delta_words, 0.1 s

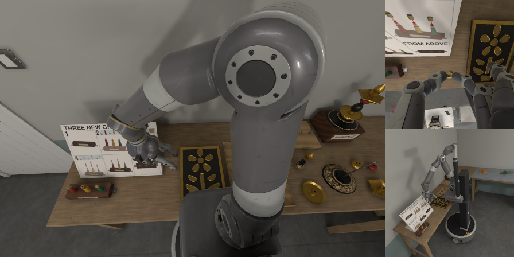R -172 638 289, 7 100 0, 100 -7 0, 11, tips 0 -19 176, 30 94 176, 0 15 178, -30 96 176. Base. Head -6 54. Camera 834, 0 81 58, 100 0 0

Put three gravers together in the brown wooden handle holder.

R left 69 down 5 near 20 ccw 8 close 11t500507498i500500500m500491497r500500500 B500500500 E500500
